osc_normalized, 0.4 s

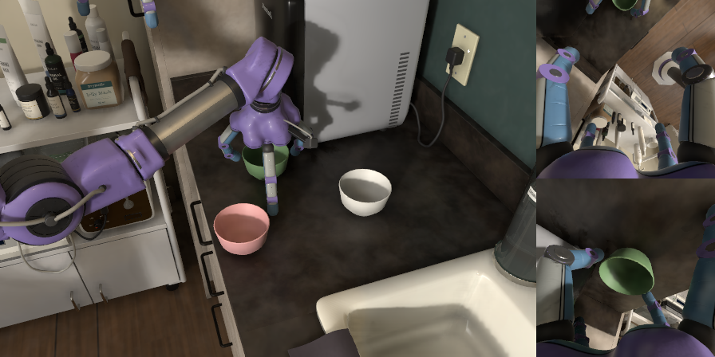R 813 -278 60, 23 27 -93, -78 63 0, 107, tips 0 -64 179, 146 0 158, 0 63 179, -146 0 158. L 725 -44 365, 0 0 -100, -42 -91 0, 195, tips 0 110 179, 110 0 179, 0 -110 179, -110 0 179. Camera 272 -867 680, 51 55 -66, 71 -70 -4

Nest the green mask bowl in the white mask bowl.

[0.000, 0.001, -0.003, 0.000, 0.000, 0.000, 0.01, 0.000, 0.020, 0.000, -0.007, 0.000, 0.007, 0.000, -0.026, 0.000, 0.007, 0.000, 0.007, 0.000, 0.000, 0.000, 0.000, 0.000, 0.000, -1.00, 0.000, 0.000, 0.000, 0.000, 0.000, 0.000, 0.000, 0.000, 0.000, 0.000, 0.000, 0.000]
